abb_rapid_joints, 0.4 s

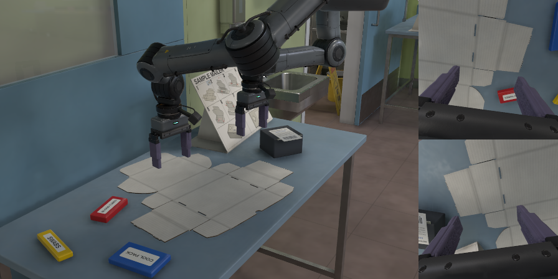R joints -10 3 -38 108 -27 -98 106, 261 0 1025, 0 0 -100, 66 75 0, 94. L joints 46 36 -63 77 -79 -33 78, 479 248 1026, 0 0 -100, 66 75 0, 94. Torso joints 712. Base. Camera 252 1482 1574, 9 -92 -37, -100 -9 -2
T_ROB_R: MoveAbsJ [-10.4,3.1,-37.9,107.7,-27.1,-98.4,106.2], vmax, fine, tool0;
T_ROB_R: g_MoveTo 94.0;
T_ROB_L: MoveAbsJ [46.2,36.0,-63.3,77.0,-78.9,-32.5,78.2], vmax, fine, tool0;
T_ROB_L: g_MoveTo 94.0;
Set_torso [711.7];
Set_base [0.0,0.0,0.0];

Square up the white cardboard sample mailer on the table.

T_ROB_R: MoveAbsJ [-10.6,2.8,-37.8,108.4,-26.8,-99.1,105.7], vmax, fine, tool0;
T_ROB_L: MoveAbsJ [46.4,36.2,-62.9,77.6,-79.8,-32.5,78.8], vmax, fine, tool0;
Set_torso [688.9];
Set_base [0.0,0.1,0.0];
